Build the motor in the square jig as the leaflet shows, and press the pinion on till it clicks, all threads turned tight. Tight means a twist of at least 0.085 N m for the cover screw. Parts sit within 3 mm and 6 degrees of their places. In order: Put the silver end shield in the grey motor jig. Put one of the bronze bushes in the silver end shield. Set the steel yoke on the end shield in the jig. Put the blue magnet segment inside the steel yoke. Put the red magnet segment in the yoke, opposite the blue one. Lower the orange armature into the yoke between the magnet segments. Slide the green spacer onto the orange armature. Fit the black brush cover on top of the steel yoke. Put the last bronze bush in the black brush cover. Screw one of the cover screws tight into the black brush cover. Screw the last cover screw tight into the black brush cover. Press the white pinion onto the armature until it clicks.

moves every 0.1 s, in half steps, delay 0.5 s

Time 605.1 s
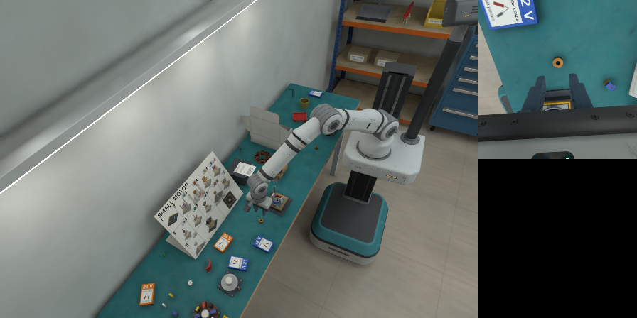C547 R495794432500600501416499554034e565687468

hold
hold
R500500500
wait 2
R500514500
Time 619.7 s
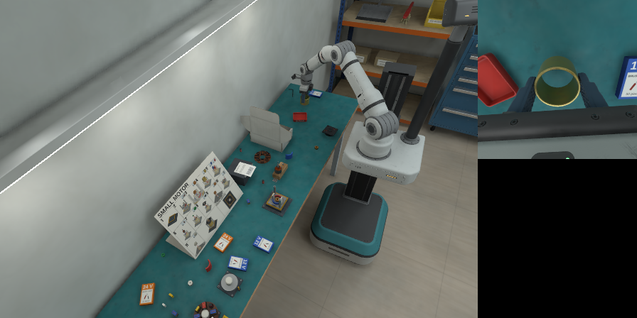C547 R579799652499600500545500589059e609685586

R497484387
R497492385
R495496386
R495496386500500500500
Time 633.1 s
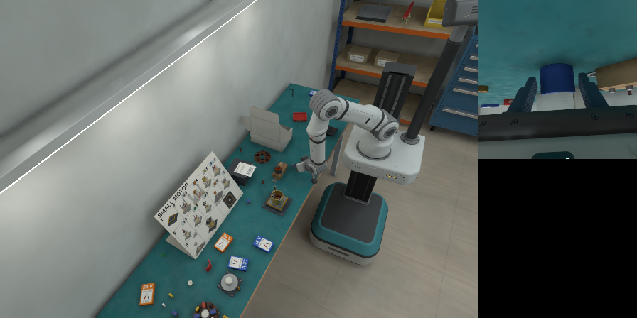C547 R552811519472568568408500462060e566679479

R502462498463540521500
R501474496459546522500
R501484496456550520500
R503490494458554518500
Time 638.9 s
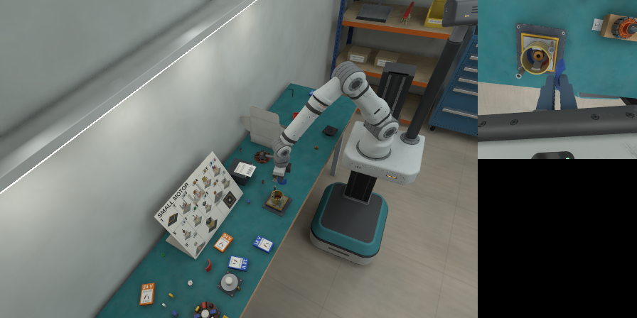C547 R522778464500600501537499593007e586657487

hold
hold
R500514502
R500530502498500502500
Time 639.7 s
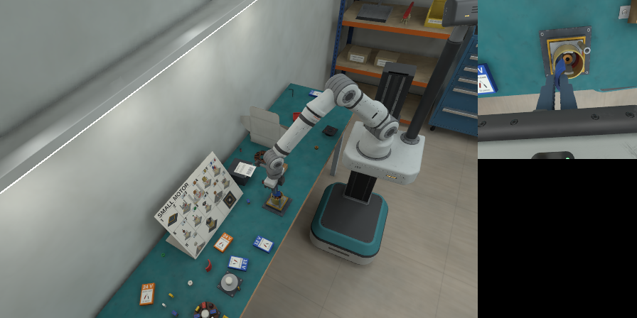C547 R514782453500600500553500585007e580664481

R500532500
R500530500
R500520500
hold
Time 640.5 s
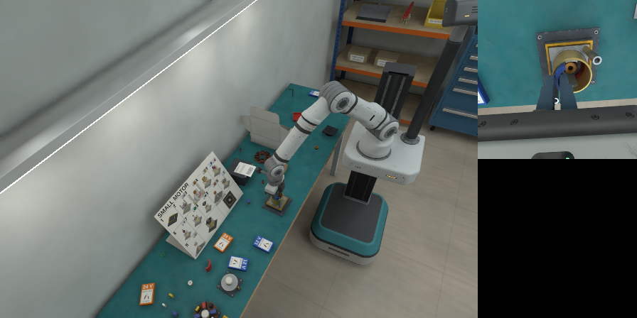C547 R514795453500600499553501585007e574670479

hold
hold
hold
hold
hold
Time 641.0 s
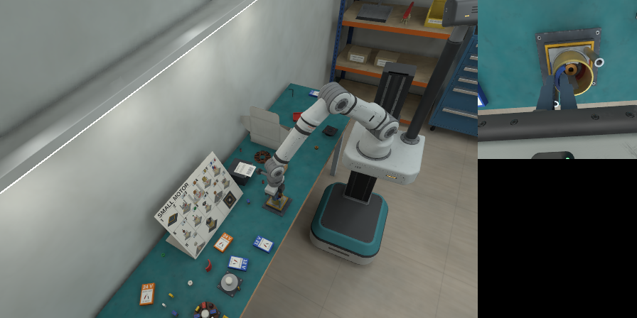C547 R514796453499600499553501585007e573671478

hold
R500480502
R498464500500502500500
R488456502500510500500
R476464501500522500500
R454474502500540500500
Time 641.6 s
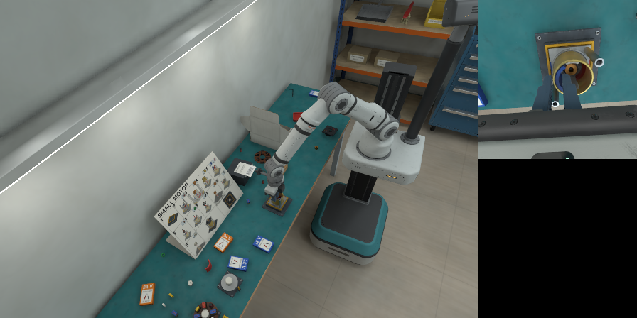C547 R514796453499600499553501585014e573671478

R442486502502554500510
R432494503502562500500
R428500504500566500500
R426502504500566500500
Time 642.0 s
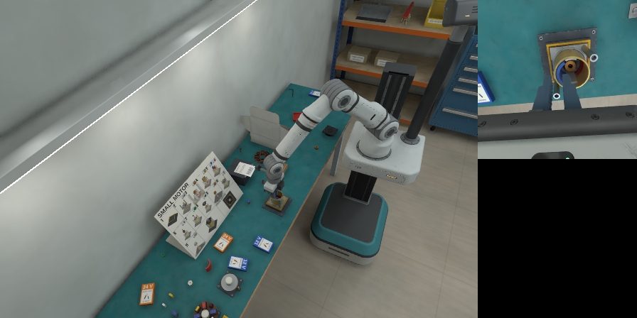C547 R512789453499600499557501582014e575668480

R428504504500566500500
R434506503500560500500
R442508502500554500500
R456506502500540502500
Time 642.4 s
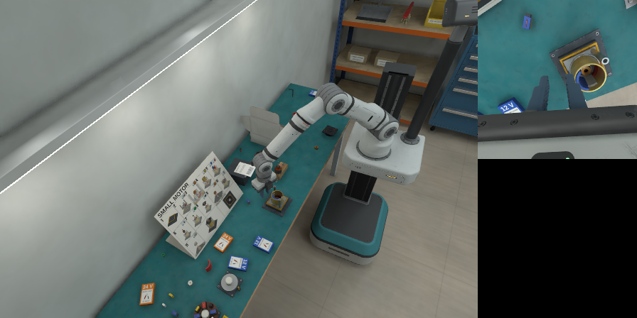C547 R500786453500600500584500555024e571672480

R470504502500526502500
R486500502500514502500
hold
R500500500500500500500
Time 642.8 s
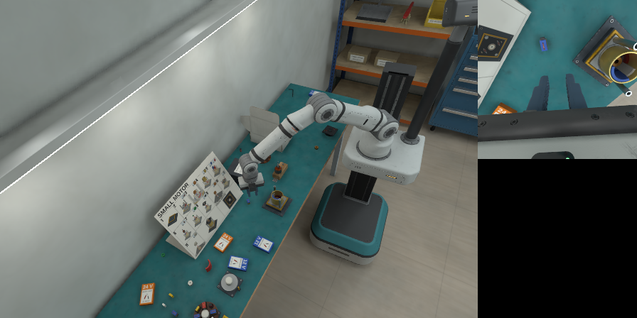C547 R486787454501600500599499512024e563683480

R500498500
hold
R501500496
R501500496 B503500499
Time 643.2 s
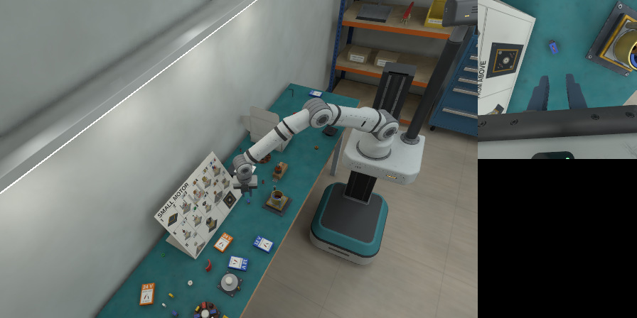C547 R480788454500600500600500495024e559689480

B508500498
B514500498
B520500498
B526500498
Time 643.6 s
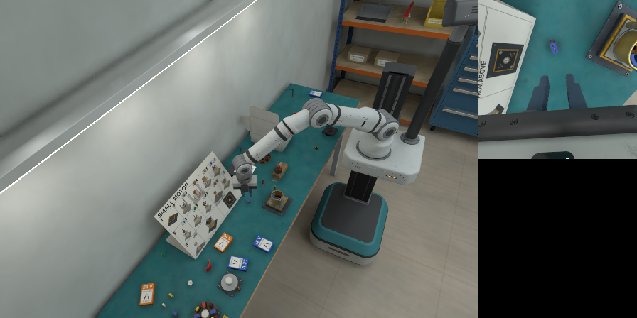C547 R480788454500600500600500495024e559689480

B531500498
B536500498
B540500498
B544500498
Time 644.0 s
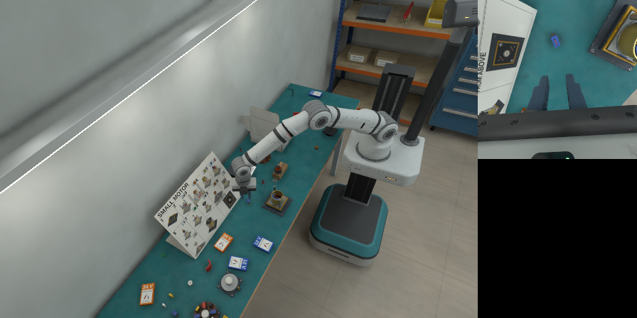C547 R478788450500600500600500495024e558689477

B547499498
B549499498
B551499500
B552499501
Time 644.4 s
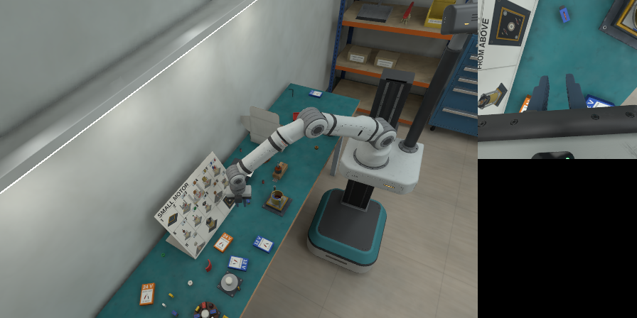C547 R472788439500600500600500495024e552689467

B552499501
B551499501
B549499502
B547499503
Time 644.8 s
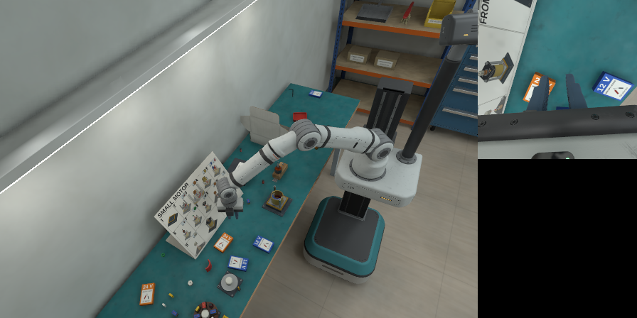C547 R462788422500600500600500494024e543689450

B544499502
B540499502
B536499502
B532499502
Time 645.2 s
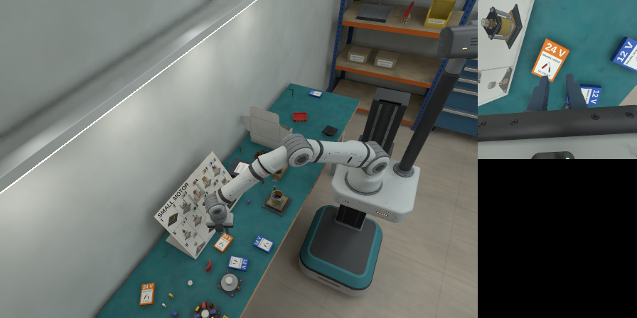C547 R452788404500600500600500494024e532689432

B527499502
B521499502
B515499502
B509499502
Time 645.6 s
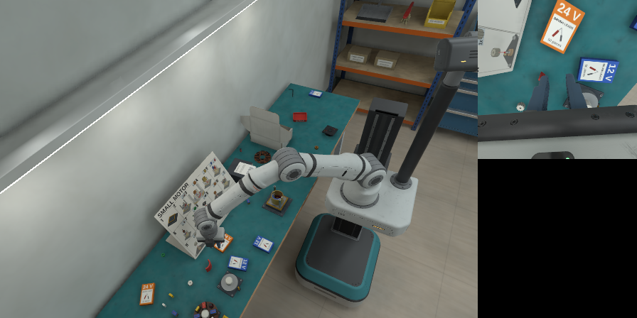C547 R443788389500600500600500494024e523689416

hold
hold
hold
hold
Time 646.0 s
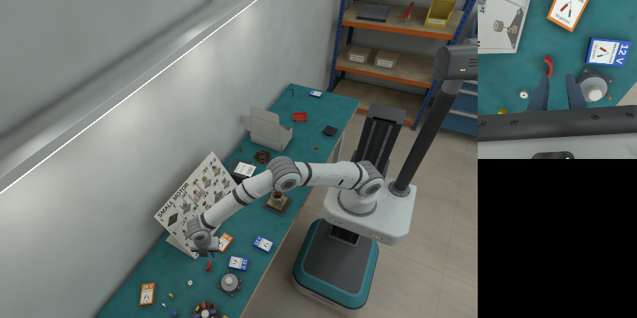C547 R438788380500600500600500494024e518689406

R496512499500504500500 B500500500
R494528499500510500500
R489546495500514500500
R487558496500516500500
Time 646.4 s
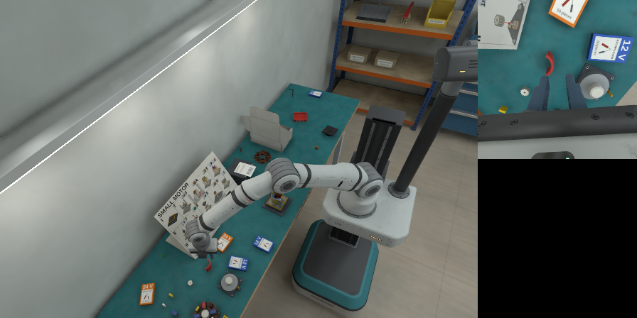C547 R438788379500600500600500494024e517689404

R490562497500512500500
R494558499500508502500
R498546500
R500530500
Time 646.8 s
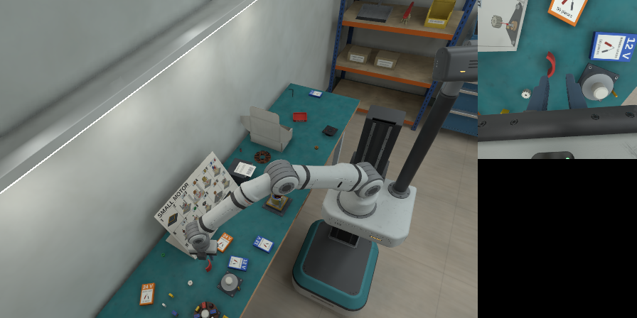C547 R436792378500600500599500489024e516691404

R500514500
hold
hold
R500500500500500500476
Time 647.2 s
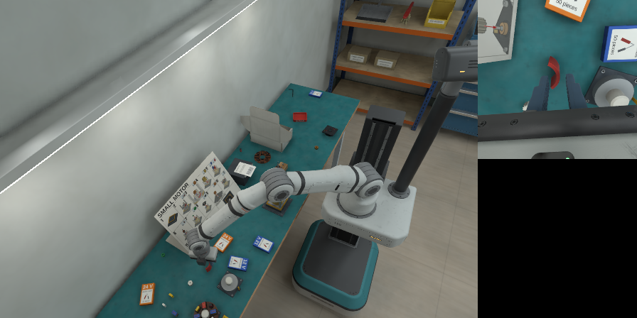C547 R435804378500600500598500482024e512699402

hold
hold
hold
hold
hold
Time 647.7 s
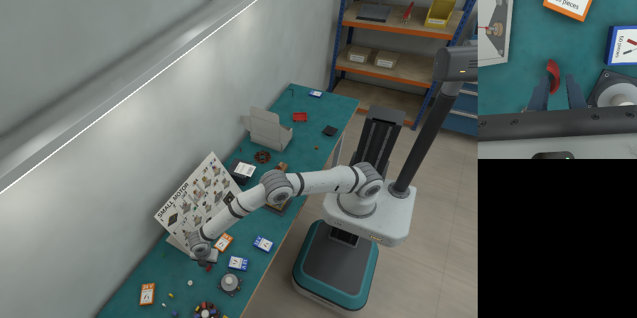C547 R435807378500600500598501482024e511702402

hold
hold
R500480500
R502456502
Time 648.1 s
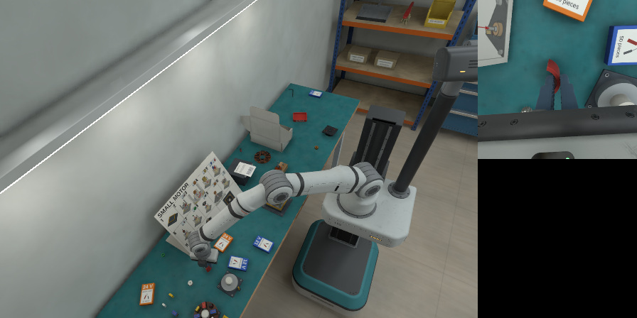C547 R435807377500600500598500482008e511702402

R505426505500498500500
R514410514500494500500
R533410534500486498500
R552422554500478498500
R568442568500472500500
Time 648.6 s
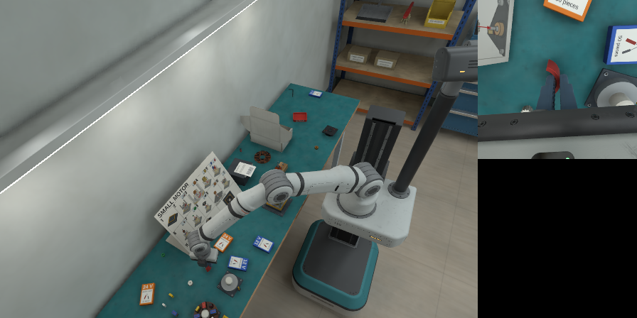C547 R434805377500600500598500482007e511701402

R577460574500470500500
R579476580500468498500
R580486582500468498500
R582492584502468498500
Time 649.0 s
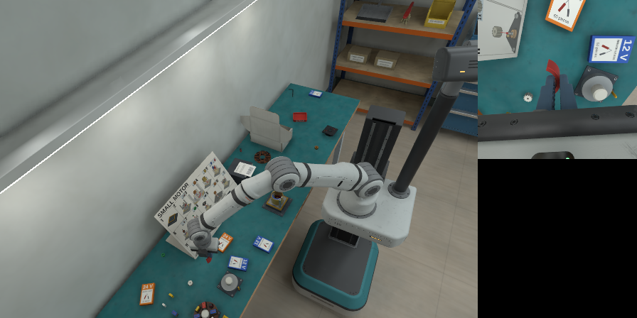C547 R439788382500600500599500489007e517688405

R584494582502468500500
R582494582500466500500
R582496582500466498500
R582496582500468498500
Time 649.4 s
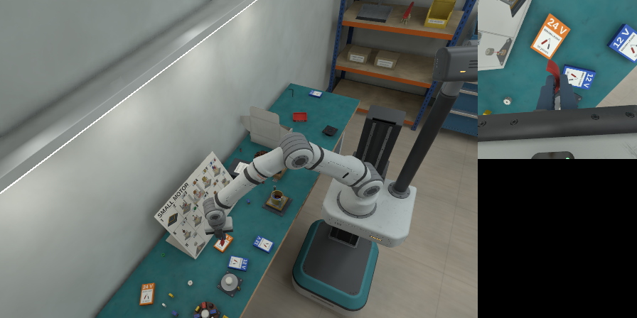C547 R455780398500600500599501511007e528670413

R582496582502468498500
R582494582502466500500
R582494582500466500500
R582496582500468500500
